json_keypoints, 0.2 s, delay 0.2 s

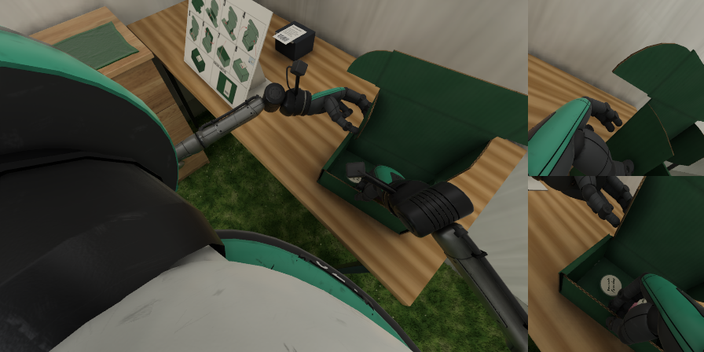R 361 -28 842, -10 17 -98, 99 9 -8, 0, tips 15 39 124, 24 52 126, 6 49 124, -10 43 56, -22 42 51. L 497 58 924, -8 -96 -27, -100 8 0, 51, tips 15 -11 124, 24 -77 126, 6 -76 125, -10 -41 65, -22 -40 59. Base. Head 35 59. Camera 92 39 1308, 34 30 -89, 57 -82 -5
{"right": {"points": [372.6, -47.9, 960.2, 351.0, -28.8, 843.3, 370.9, -27.0, 841.6], "thumb": [15.4, 38.9, 123.8], "index": [23.8, 51.7, 125.6], "middle": [5.6, 49.5, 123.7], "ring": [-9.9, 43.1, 55.5], "little": [-21.9, 42.0, 50.7]}, "left": {"points": [507.0, 173.2, 956.1, 462.1, 61.1, 923.5, 532.5, 55.1, 923.7], "thumb": [15.4, -10.8, 124.2], "index": [24.1, -76.7, 125.7], "middle": [6.2, -76.1, 125.1], "ring": [-9.8, -40.8, 65.4], "little": [-21.8, -39.8, 58.8]}, "base": [0.0, 0.0, 0.000], "head": [0.612, 1.024]}

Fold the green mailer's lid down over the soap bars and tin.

{"right": {"points": [372.3, -47.7, 951.2, 349.5, -29.6, 834.3, 369.3, -27.9, 832.4], "thumb": [20.2, 74.3, 104.3], "index": [18.3, 32.1, 115.9], "middle": [4.7, 34.9, 114.2], "ring": [-10.0, 42.9, 55.6], "little": [-21.5, 41.9, 50.7]}, "left": {"points": [498.0, 236.6, 970.1, 456.2, 129.2, 923.4, 521.6, 123.8, 923.4], "thumb": [15.4, -15.9, 124.1], "index": [24.1, -77.0, 125.7], "middle": [6.1, -76.3, 125.2], "ring": [-9.8, -40.8, 65.5], "little": [-21.4, -38.8, 59.4]}, "base": [0.0, 0.1, 0.000], "head": [0.611, 1.024]}
